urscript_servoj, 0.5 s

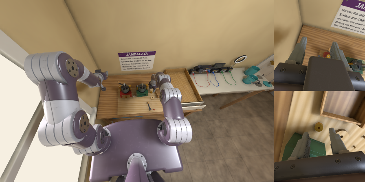R joints 6 86 13 42 0 39 -130, 562 -239 938, -1 0 -100, -82 -57 1, 47. L joints 3 7 33 116 0 -32 0, 536 216 1297, 82 5 -57, 6 -100 0, 60. Torso joints 981. Base. Camera 12 -7 1842, 52 -5 -85, -10 -100 0
servoj([0.0971, 1.5088, 0.2336, 0.7282, -0.0079, 0.6779, -2.2659]) # right
rq_move(128) # right
servoj([0.0565, 0.1287, 0.5818, 2.0176, 0.0007, -0.5510, -0.0016]) # left
rq_move(92) # left
set_torso([0.981])
set_base([0.000, 0.000, 0.0000])

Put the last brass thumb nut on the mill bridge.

servoj([0.1031, 1.6740, 0.1612, 0.5983, 0.0058, 0.7089, -2.2723]) # right
